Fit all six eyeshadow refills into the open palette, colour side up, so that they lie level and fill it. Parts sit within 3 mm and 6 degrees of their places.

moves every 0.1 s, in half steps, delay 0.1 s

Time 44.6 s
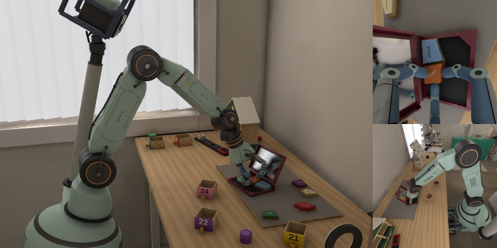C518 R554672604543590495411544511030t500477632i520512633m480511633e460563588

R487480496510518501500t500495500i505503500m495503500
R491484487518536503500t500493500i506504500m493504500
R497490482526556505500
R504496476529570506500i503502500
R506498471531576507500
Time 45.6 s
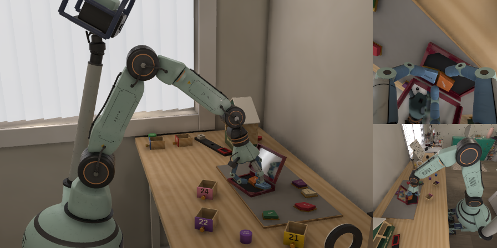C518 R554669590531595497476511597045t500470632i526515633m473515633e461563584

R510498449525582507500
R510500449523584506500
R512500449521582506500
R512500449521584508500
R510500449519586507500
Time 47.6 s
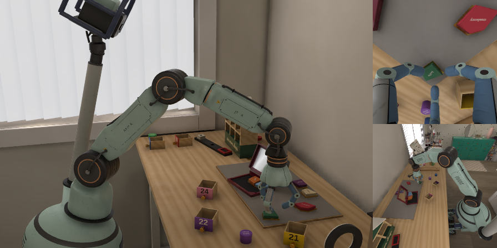C518 R562670546500600500548500412045t500470632i526515633m473515633e483578569

R500502500
hold
hold
R500506500
R501514498
R501516498
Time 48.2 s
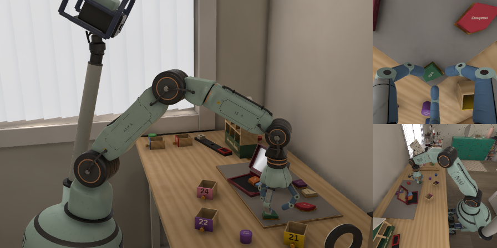C518 R562671546500600500548500412045t500470632i526515633m473515633e484579569

R500512500
R499510502
R500508500
hold
hold
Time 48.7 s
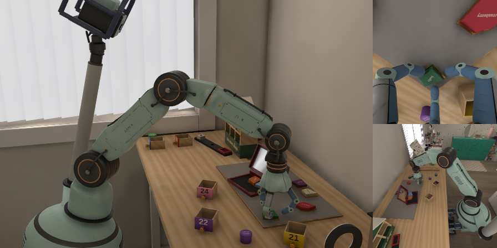C518 R562674546500600500548500412045t500470632i526515633m473515633e484580569

Rt500502500i496497500m504497500
hold
Rt500503500i496497500m504498500
Rt500506500i496498500m505498500
Rt500505500i496498500m505498500
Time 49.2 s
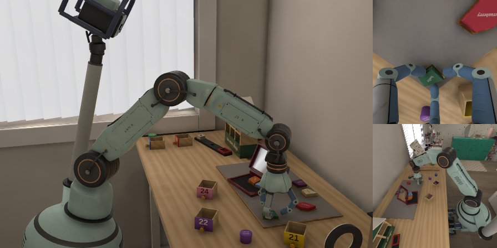C518 R562674546500600500548500412035t500474633i522512633m478513633e484579569

Rt500499500i496498500m500499500
Ri496498500m500499499
Ri496498500
Ri496498500
Ri496498500
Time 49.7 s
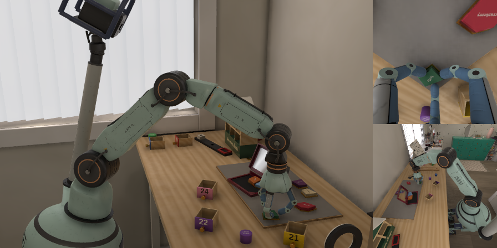C518 R563674546500600500548500412031t500473633i516509633m479513633e484580569

Ri496498500
Ri496497500
Ri496497500
Ri496497500
Ri495498500
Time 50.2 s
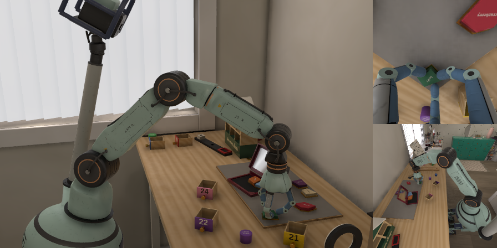C518 R563674546500600500548500412027t500473633i510506633m478513633e484579569

Ri495498500
Ri495497500
Rt500504499i499499498m501499499
Rt500506499i497498497m505497498
Rt500507498i497498496m506496497
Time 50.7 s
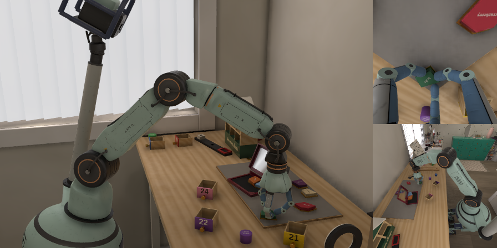C518 R562674546500600500548500412024t500473633i506504632m478514633e484579569

hold
hold
R500494500t500504498i499500499m504494497
R500486500i501501500
R499476502500494500500i501501501m503494498
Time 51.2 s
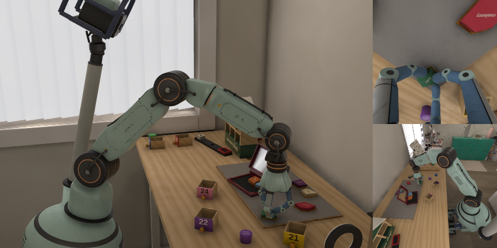C518 R562673546501600500548500412021t500474633i504502630m479515633e484579569

R498470506500482500500
R497474512500462500500
R493482519502442501500
R491490526502428501500m504494497
R488494534500418500500i499499499m505494496
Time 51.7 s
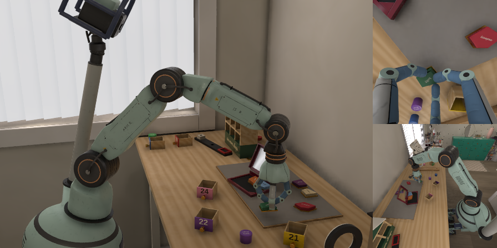C518 R561667550501600501580500440022t500474633i504503630m478515633e481576571

R484496543499412502500t500505498i498499499m506493496
R482496549500412500500t500505497i498498498
R481496555500412500500t500506496i498498498m507492495
R480496559500412500500t500507496i498499498
R480496563502412501500
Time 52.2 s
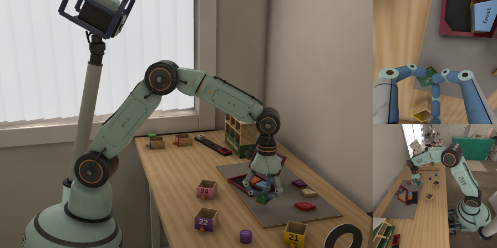C518 R556666564501600500598499519020t500474633i502501628m479515633e476572577

R482496564502412501500
R482498564501412502500
R482498564500412500500
R485498562500412500500
R487498563502412501500
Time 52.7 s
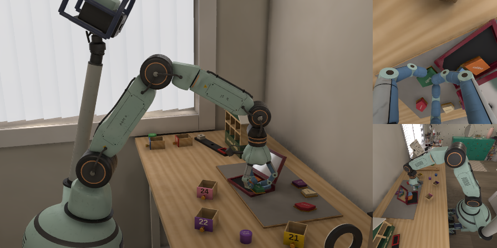C518 R551665582500600500552500586019t500475633i501501628m479515633e471569582

R488502565502412501500
R489502563502414501500
R489502563502412501500
R489504561502410501500
R493506556500412500500
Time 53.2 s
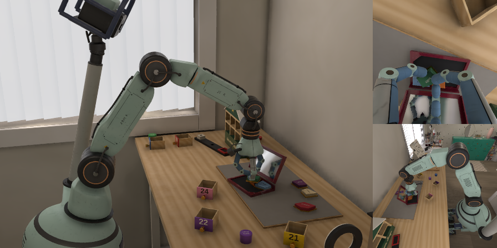C518 R548666599499600501470499596019t500475633i501501628m479515633e470568587

R495506546501414498500
R496504538502414499500
R495502532502418501500
R496504522502434501500
R498506516502452501500
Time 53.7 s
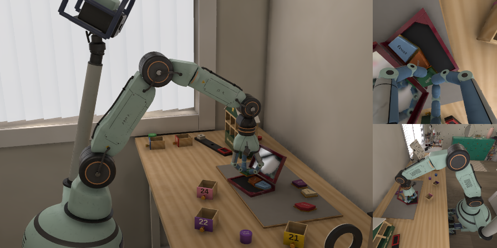C518 R547667609499600501413499549019t500475633i501501628m479515633e470569590

R498504508500474500500
R499504502501490498500t500506497i501500501m505491496
Rt500504498i503501502m503493497
R500500500i503502503
hold
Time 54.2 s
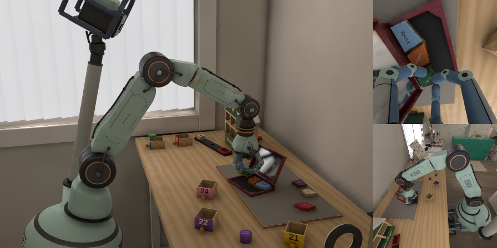C518 R547668611500600501407499538021t500474633i503502629m479515633e470569590

hold
R500506500501502502500
R502512501501504502500
R502514501
R500512500
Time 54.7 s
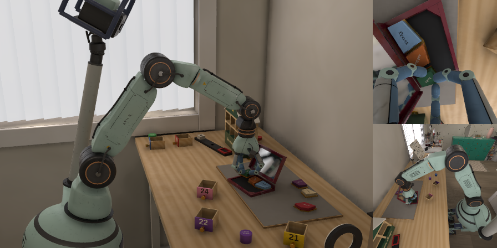C518 R547670611499600502408498540022t500474633i504503631m478514633e472570590

R500510500
R500510500
R502506501
R502502501t500503498m503496498
R501502502t500501500m501499500
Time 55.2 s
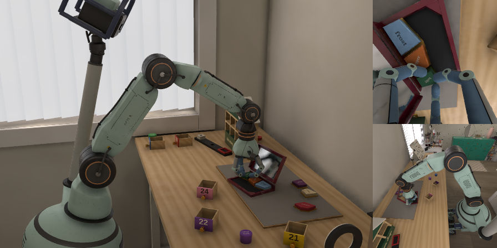C518 R547672611499600502408498540022t500474633i504503631m478514633e472570590

Rt500499500i501501500m499501500
R500500500t500497500i503502500m497502500
Rt500494500i505503500m495503500
Rt500491501i519511501m494503501
Ri518510502m498500500
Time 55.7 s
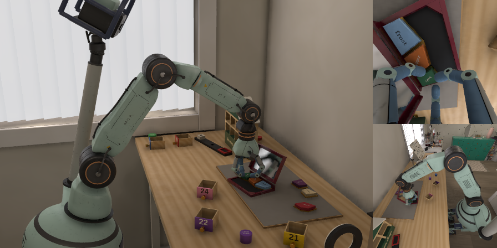C518 R547672611499600502408498540034t500469633i511507631m474517633e472570590

Rt500495501m501498499
hold
Rt500499500i503501500
Rm500499500
Rt500501499
hold
R500500500t500502500
R500494500t500504500
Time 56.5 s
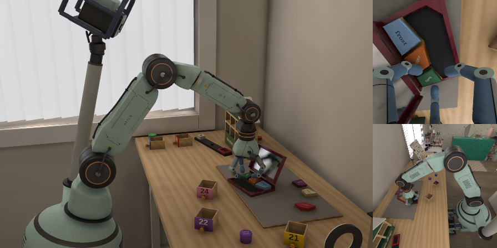C518 R547672611499600502408498540046t500466632i525514632m474515633e473571590

R500486500t500504500
R503474497t500503500
R508462492t500499500i502502500m498501500
R517450484
R523440477500498500500
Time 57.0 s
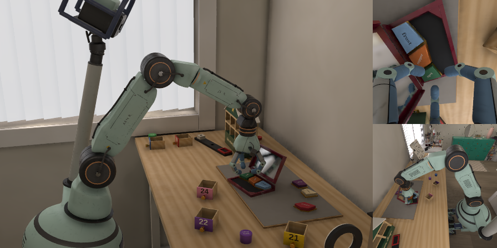C518 R548665610499600502408498540045t500469633i526515632m474515633e471569589

R534430468500496500500
R544426462500494500500
R552426463501494498500
R558432462499494498500
R566440462498492499500
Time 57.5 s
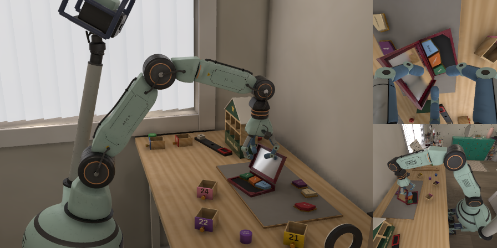C518 R560646600500600502406499535047t500468632i527516632m472516633e475572587

R576452465498492499500
R587478472499494498500
R592508482499494498500
R582544496501492498500
R571570507501492498500
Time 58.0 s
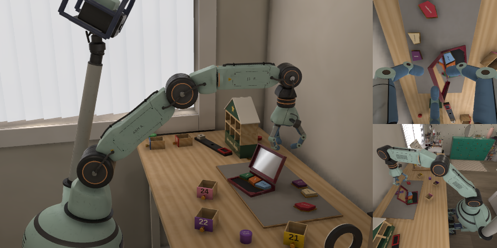C518 R581639593501600501404500529048t500468632i527516632m472516633e498595585

R553582517499494498500
R542590522499494498500
R531586523499494498500
R523576521501494498500
R516560517501496498500
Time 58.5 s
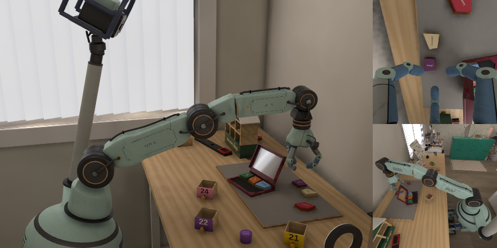C518 R593662598502600501403501523048t500468632i527516632m472516633e507615588

R509546513501496498500
R504528507
R501514502500500500500
hold
hold
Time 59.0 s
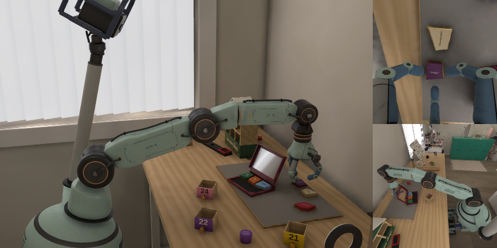C518 R595671600502600501402502521048t500468632i527516632m472516633e508616589

hold
R501506498500498500500
R501512498498496499500
R500514500
R499514502
R500512500
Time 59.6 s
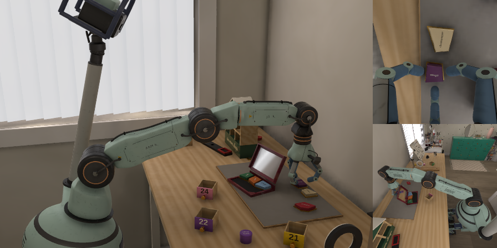C518 R595673600502600500402502519048t500468632i527516632m472516633e507615589

R501508498
hold
R500500500
Rt500504500i496497500m505497500
hold
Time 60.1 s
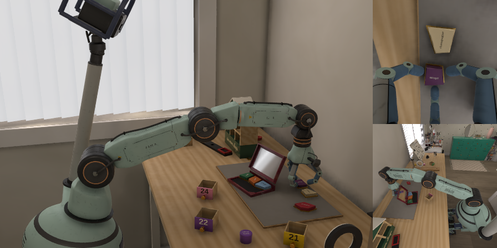C518 R595675600502600500402502519046t500469633i526516632m473515633e507615589

hold
Rt500506500i496498500m505497500
Ri496498500m505497500
Rt500505500i496498500m505497500
R500502500t500501498i498498498m502499498
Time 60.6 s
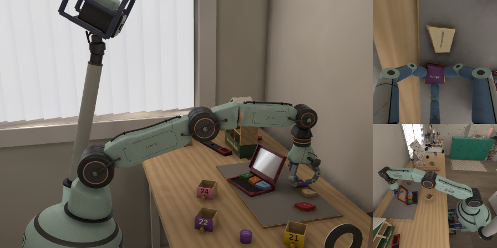C518 R595674600502600500402502519035t500474634i522513633m479512634e507615589

Rt500503497i495496496m505497496
Rt500505496i492495495m507496495
hold
hold
Ri493494496
Rm505498498
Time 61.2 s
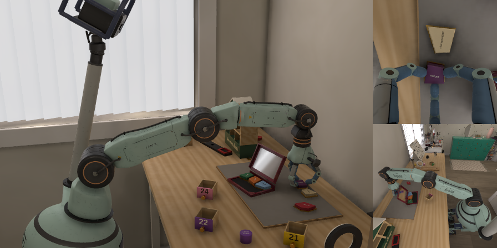C518 R595675600502600500402502519034t500474632i522514632m480511632e507615589

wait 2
R500494500
R501486498i494492495
R497474495500506500500
R493466488500516500500
R485464473502538501500t500504498i496494497m502500499
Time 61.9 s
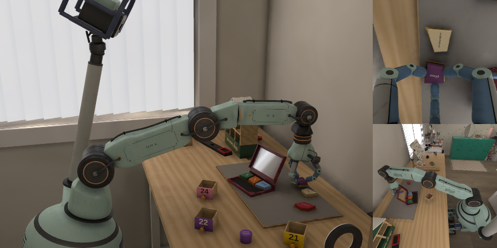C518 R594670598502600500403502525034t500473633i522513632m481511632e507613588

R475468456502558501500
R464470442501572502500t500505498m502499499
R453472437501582502500i494493496m503498499
R445474437499588502500t500506497m503498498
R436476445499586502500i493492495
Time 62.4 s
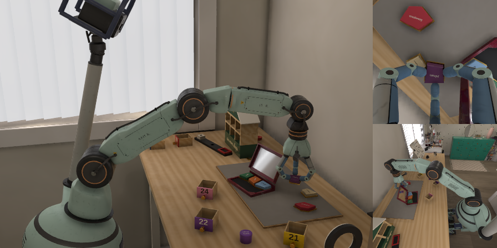C518 R584662583501600500441500581034t500473633i523513633m481511632e496593582

R426480461499588502500
R418484481499588502500
R415492507499588502500
R419502529499588504500
R428510549499588504500
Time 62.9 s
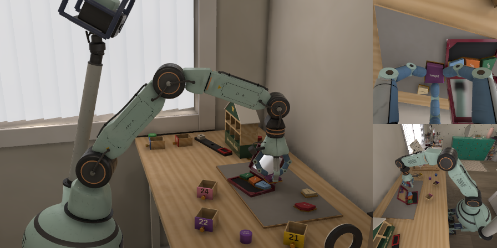C518 R563659581500600500520500598034t500473633i523513633m481511632e478574582

R436516559499588502500
R443518563499586502500m502498499
R448522567499588502500
R454524568499586502500
R460524562499582502500
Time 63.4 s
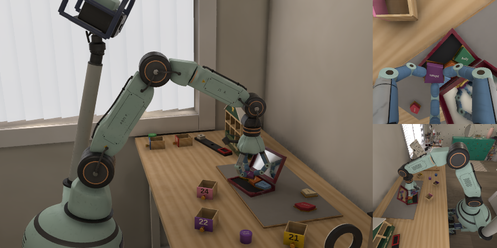C518 R547664598499600500586501552034t500473633i523513632m481511632e469567587

R470520548499566502500
R482516534499544502500
R491512518502524501500
R496508507502510501500m501499500
Rt500505497i495494496m500499500
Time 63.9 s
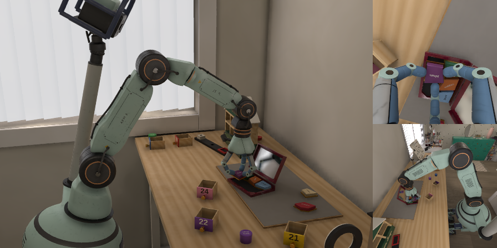C518 R542668607498600500599502516034t500473633i523513632m481511632e468567589

hold
hold
R501506498504502495500
R501510498505504489500
R499512498505504489500
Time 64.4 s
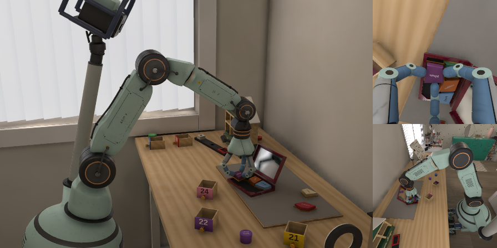C518 R543670607502600502599498515034t500473633i522513632m481511632e466566588

R499512498504502493500
R500510500503500497500
R500506500
R498504499
R496502501
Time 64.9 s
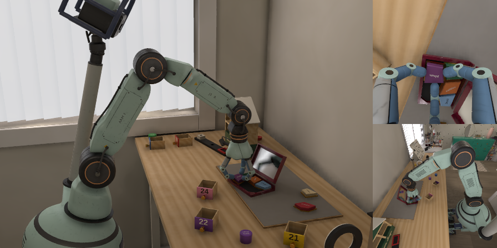C518 R542672606505600504599494514034t500473633i522513632m481511632e465566588

R498502501498500501500
R499504502497500503500t500504498i496495498
Rt500501499i499498499
R500500500t500499500i501501500m499501500
Rt500496500i503502500m497502500
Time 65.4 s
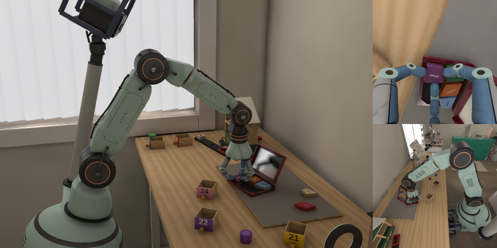C518 R542673607504600503599496514034t500473633i523513632m481511632e466566588

Rt500495500i504503500m495503500
Rt500497500i503501500m494503500
Rm496503500
hold
Rt500501500m499501500
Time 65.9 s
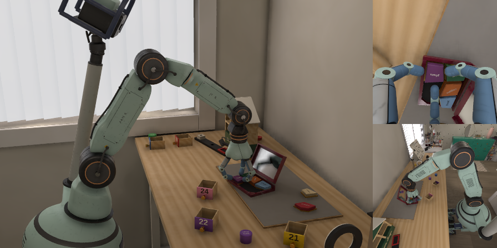C518 R542673607504600503599496514045t500469633i526515632m474515632e466566588

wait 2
R500496500
R501488498
R504478493
R509472484500502500500t500503500i497499500m502499500
R516472463500506500500
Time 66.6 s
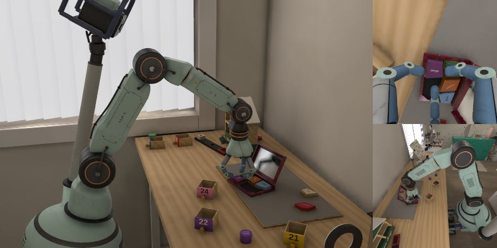C518 R543668605504600503599496514043t500470633i526514632m474515632e465565587

R526474445500510500500i498499499
R537474427498512499500t500504498i495497498m505497498
R545476419498512499500t500501500i499500500m501500500
R552476417498512499500i501500501
R558476419498512499500t500498501i502501501
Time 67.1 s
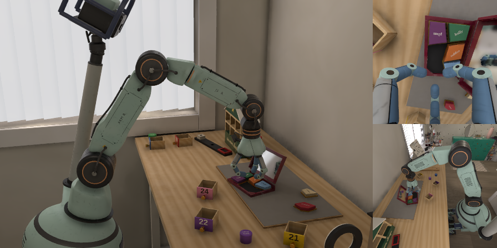C518 R553661585504600502600496503036t500474632i522513632m477513632e469567583

R568480428498514499500m499500501
R579486439498514499500
R589498463498512499500
R597512487499512498500
R596524512499512498500
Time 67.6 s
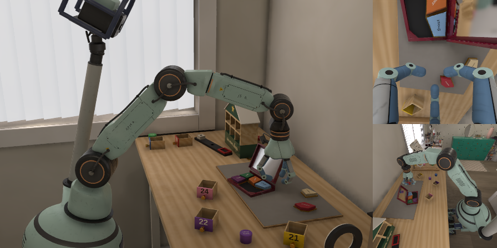C518 R576659572504600501600496491039t500472633i524513632m476514633e487582578

R591530530499510498500
R582534540499508498500
R572534541
R551530533501502498500
R533526522
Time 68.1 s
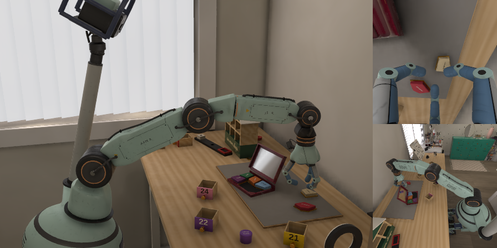C518 R595668581504600500599496485039t500472633i524513632m476514633e506609580

R518518511
R509512505
hold
hold
hold
R500506500
